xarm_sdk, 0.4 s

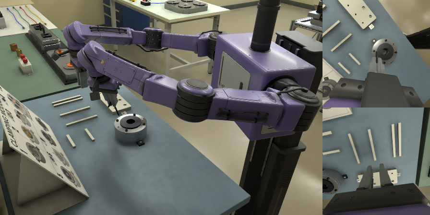R 629 -322 124, 0 0 -100, 32 -95 0, 22. L 529 -94 157, -24 -28 -93, -84 54 5, 4. Base. Camera 593 786 680, -22 -82 -53, -97 25 2
right.set_servo_cartesian([628.6, -321.8, 123.9, 180.0, 0.1, 19.0])
right.set_gripper_position(196)
left.set_servo_cartesian([528.8, -94.5, 156.9, 176.9, -21.5, -121.4])
left.set_gripper_position(40)
base.move(0.0, 0.0, 0.0)

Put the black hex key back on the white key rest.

right.set_servo_cartesian([580.4, -244.4, 140.3, 183.0, -16.9, 29.7])
left.set_servo_cartesian([539.4, -72.4, 161.9, 144.0, -14.2, -58.8])
left.set_gripper_position(0)
